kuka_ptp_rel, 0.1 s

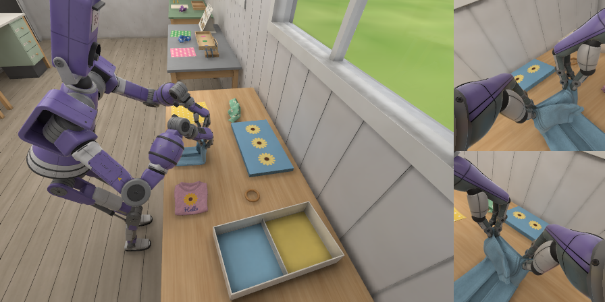R joints 69 35 -41 115 41 -80 43, 531 -70 141, 1 22 -97, 97 23 6, 0, tips 16 38 125, 22 51 126, 3 52 125, -13 47 122. L joints 69 26 -39 113 35 -84 42, 537 39 144, 2 -22 -98, -97 22 -7, 0, tips 15 -38 125, 22 -49 125, 4 -51 125, -12 -47 122. Torso joints 420. Base. Camera 472 -837 841, 16 70 -70, 98 -19 4

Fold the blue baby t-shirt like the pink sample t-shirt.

R: PTP_REL {A1 -0.93, A2 0.69, A3 -0.03, A4 2.20, A5 -0.69, A6 -0.53, A7 1.03}
L: PTP_REL {A1 -0.82, A2 0.57, A3 -0.10, A4 2.15, A5 -0.32, A6 -0.80, A7 1.04}
L: GRIP(0.5)
